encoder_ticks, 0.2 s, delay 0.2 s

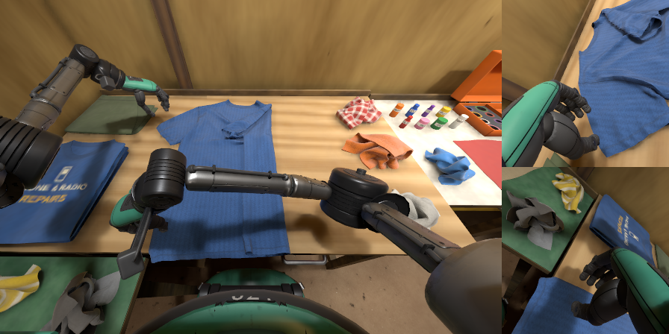R joints 61 1 -78 110 50 -73 9, 252 226 892, 1 2 -100, 2 100 2, 34, tips 15 22 125, 21 71 125, 4 71 126, -12 72 121, -28 73 109. L joints 80 32 -45 29 87 -73 -64, 683 346 902, 3 -4 -100, -65 76 -5, 36, tips 15 -22 124, 21 -72 125, 4 -72 125, -12 -73 121, -27 -74 109. Torso joints 237. Base. Head 0 46. Camera 137 1 1279, 60 0 -80, 0 -100 0
2739,2055,1163,3295,2621,1214,2155,34,15,22,125,21,71,125,4,71,126,-12,72,121,-28,73,109,2959,2414,1535,2372,3041,1215,1315,36,15,-22,124,21,-72,125,4,-72,125,-12,-73,121,-27,-74,109,237,0,0,2048,2048,2568

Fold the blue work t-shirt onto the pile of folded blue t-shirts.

2736,2043,1156,3282,2611,1222,2156,34,15,22,125,21,72,125,4,71,126,-12,71,121,-28,73,109,2965,2407,1535,2352,3040,1216,1302,35,15,-22,124,21,-72,125,4,-72,125,-12,-73,121,-27,-75,109,237,0,0,2048,2048,2567
